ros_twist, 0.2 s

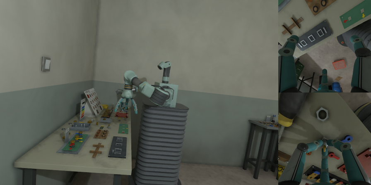R 418 -557 24, -1 0 -100, -16 99 0, 15, tips 0 -15 147, 13 7 147, -14 9 147. L 366 371 234, 0 0 -100, 0 -100 0, 142, tips 0 82 147, 71 -41 147, -71 -41 147. Base. Camera 359 1463 488, -7 -99 -11, -99 5 11

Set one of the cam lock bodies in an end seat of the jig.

right_twist: {linear: {x: 0.000, y: 0.000, z: 0.000}, angular: {x: 0.00, y: 0.00, z: 0.00}}
right_gripper: {position: 0.001}
right_thumb: {thumb_x: 0.000, thumb_y: 0.102, thumb_z: -0.052}
right_index: {index_x: -0.096, index_y: -0.053, index_z: -0.072}
right_middle: {middle_x: 0.117, middle_y: -0.070, middle_z: -0.073}
left_twist: {linear: {x: 0.000, y: 0.000, z: 0.000}, angular: {x: 0.00, y: 0.00, z: 0.00}}
left_gripper: {position: 0.142}
left_thumb: {thumb_x: 0.000, thumb_y: 0.000, thumb_z: 0.000}
left_index: {index_x: 0.000, index_y: 0.000, index_z: 0.000}
left_middle: {middle_x: 0.000, middle_y: 0.000, middle_z: 0.000}
cmd_vel: {linear: {x: 0.000, y: 0.000}, angular: {z: 0.00}}
